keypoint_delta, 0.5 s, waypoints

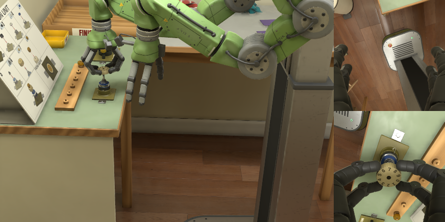R -188 715 1567, 0 100 1, -93 0 -37, 20, tips 19 -19 130, 18 17 131, -18 17 131, -18 -19 131. L -46 648 1335, -4 100 8, 32 -6 95, 126, tips 18 74 147, 18 -74 147, -18 -74 147, -18 74 147. Base. Camera 795, 1 48 88, 100 -2 0

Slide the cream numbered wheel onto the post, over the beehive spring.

R500506498485499496512499507t500505497i500490495m500491496r500513493 L500500500 B500500500
